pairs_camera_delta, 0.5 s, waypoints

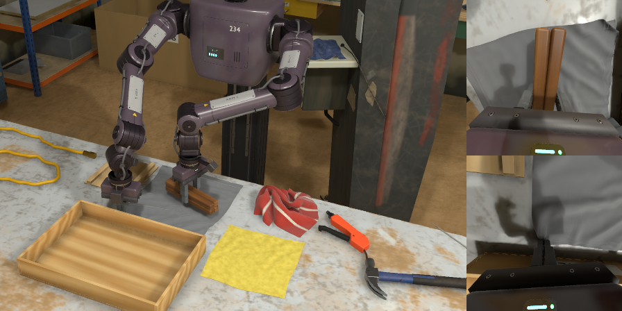R -335 184 1768, -3 85 53, 98 13 -15, 2. L -135 126 1830, -3 85 53, -65 39 -65, 40. Base. Camera 1114, 3 -85 -53

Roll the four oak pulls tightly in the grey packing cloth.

R: position x=+1 y=-1 z=+0 rotation rx=+0.1 ry=-0.2 rz=+0.0 grip=+1 | L: position x=-42 y=+4 z=-1 rotation rx=+0.0 ry=-15.6 rz=-9.8 grip=-6 | base forward=+0 left=+0 turn_left=+0.0
